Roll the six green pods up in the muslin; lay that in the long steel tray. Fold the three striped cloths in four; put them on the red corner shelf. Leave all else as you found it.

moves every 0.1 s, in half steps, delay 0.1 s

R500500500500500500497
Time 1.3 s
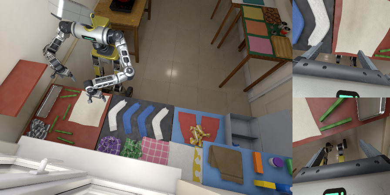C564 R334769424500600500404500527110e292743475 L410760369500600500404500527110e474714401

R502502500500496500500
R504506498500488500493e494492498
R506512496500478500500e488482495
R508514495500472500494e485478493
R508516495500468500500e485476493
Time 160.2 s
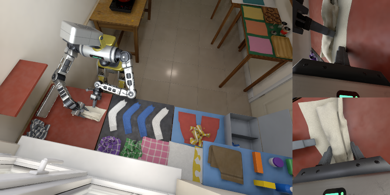C564 R376796351525596492470500405055e323753414 L390796367471566431520575563000e476769389

R500502498
hold
hold
hold
hold
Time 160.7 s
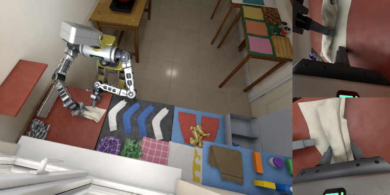C564 R376796350525597492470500405055e323752414 L390796367471566431520575563000e476769389

hold
hold
hold
hold
hold
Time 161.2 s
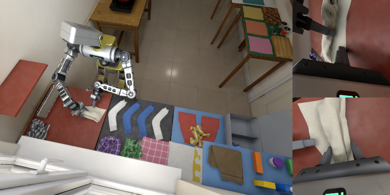C564 R376796350525597492470500405056e323753414 L390796367471566431520575563000e476769389

hold
hold
hold
hold
hold
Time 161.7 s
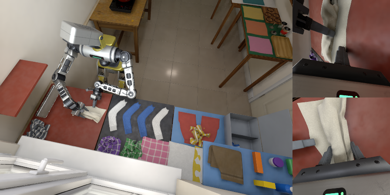C564 R376796350525597492470500405056e323753414 L390796367471566431520575563000e476769389

L504498502506502500508
L508488503510504501517
L512480505514504501500
L514474505518506501510
L520470497522506500500
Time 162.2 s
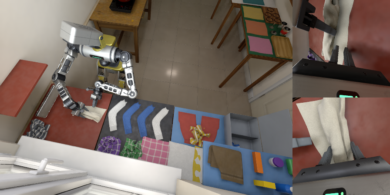C564 R376796350525597492470500405056e323753414 L392793368468571437521570569026e478767388

L527474488526506500509
L531478480528506500500
L534480475530506500508
L536482473532504500500
L536480473530504502509
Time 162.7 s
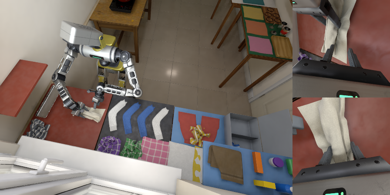C564 R376796350525597492470500405056e323753414 L400786363465585460526550583043e487759386

L534480475530506502500
L534482477530506500504
L527484482524504500500
L517488489516502501500
L510494493508502499500
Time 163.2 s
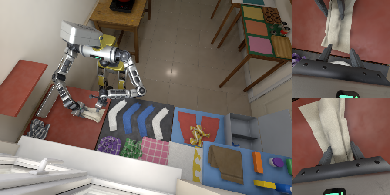C564 R376796350525597492470500405056e323753414 L408781357463592484529527592056e495753385

hold
L500502500
hold
hold
hold
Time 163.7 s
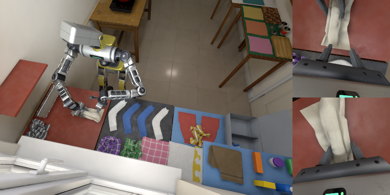C564 R376796350525597492470500405056e323753414 L409781357463592487530525592056e495752385

hold
hold
hold
hold
hold
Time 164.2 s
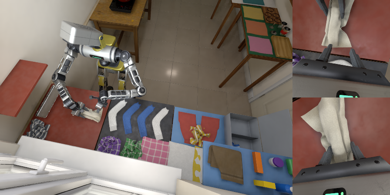C564 R376796350525597492470500405056e323753414 L409781357464592487530525592056e495752385

hold
hold
hold
hold
hold
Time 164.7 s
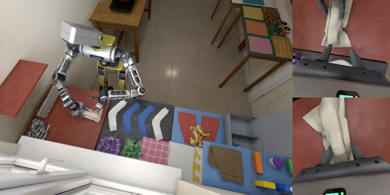C564 R376796350525597492470500405055e323753414 L409781357463592487530525592056e495752385

hold
hold
hold
hold
hold
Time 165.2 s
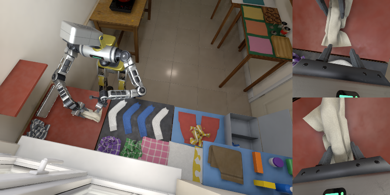C564 R376796350525597492470500405056e323753414 L409781357463592487530525592056e495752385

hold
hold
hold
hold
hold
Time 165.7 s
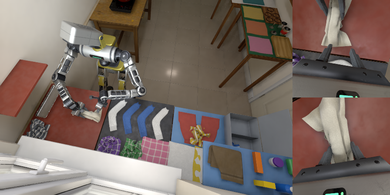C564 R376796350525597492470500405056e323753414 L409781357463592486530525592056e495752385

hold
hold
hold
hold
hold
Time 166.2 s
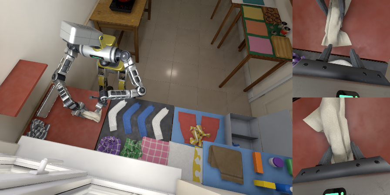C564 R376796350525597492470500405056e323753414 L409781357464592487530525592056e495752385

hold
hold
hold
hold
hold
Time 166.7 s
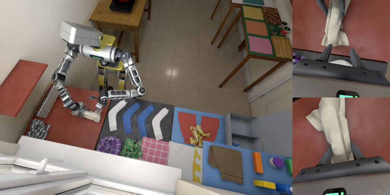C564 R376796350525597492470500405056e323753414 L409781357464592487530525592056e495752385

hold
hold
hold
hold
hold
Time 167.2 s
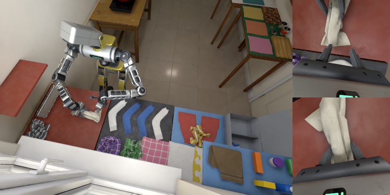C564 R376796350525597492470500405056e323753414 L409781357463592487530525592056e495752385

hold
hold
hold
hold
hold
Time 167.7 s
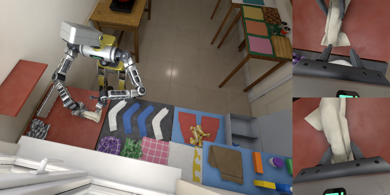C564 R376796350525597492470500405056e323753414 L409781357463592487530525592056e495752385

hold
hold
hold
hold
hold
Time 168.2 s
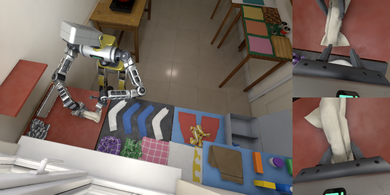C564 R376796350525597492470500405056e323753414 L409781357463592487530525592056e495752385

hold
hold
hold
hold
hold
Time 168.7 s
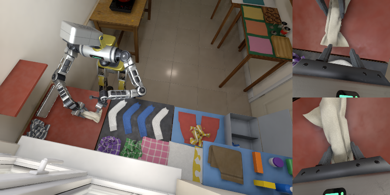C564 R376796350525597492470500405055e323753414 L409781357464592487530525592056e495752385

hold
hold
hold
hold
hold
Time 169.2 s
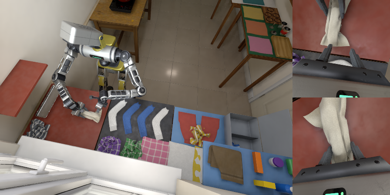C564 R376796350525597492470500405056e323753414 L409781357464592487530525592056e495752385

hold
hold
hold
hold
hold
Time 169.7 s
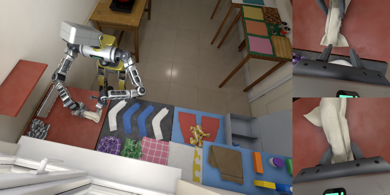C564 R376796350525597492470500405056e323753414 L409781357464592487530525592056e495752385

hold
hold
hold
hold
hold
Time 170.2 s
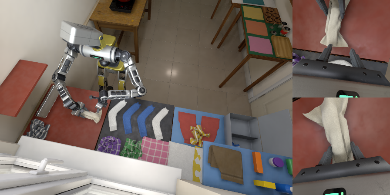C564 R376796350525597492470500405056e323753414 L409781357463592487530525592056e495752385

hold
hold
hold
hold
hold
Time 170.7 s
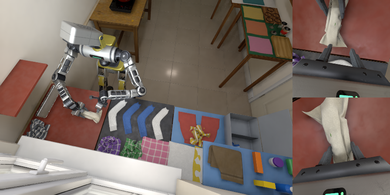C564 R376796350525597492470500405056e323753414 L409781357464592487530525592056e495752385

hold
hold
hold
hold
hold
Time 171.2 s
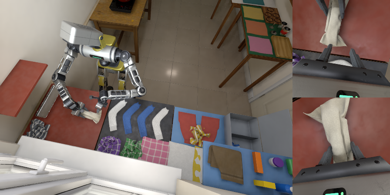C564 R376796350525596492470500405056e323753414 L409781357464592487530525592056e495752385

hold
hold
hold
hold
hold
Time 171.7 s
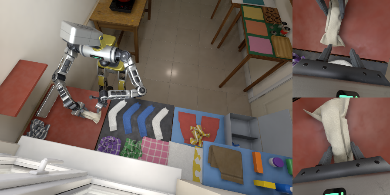C564 R376796350525596492470500405056e323753414 L409781357463592487530525592056e495752385

hold
hold
hold
hold
hold
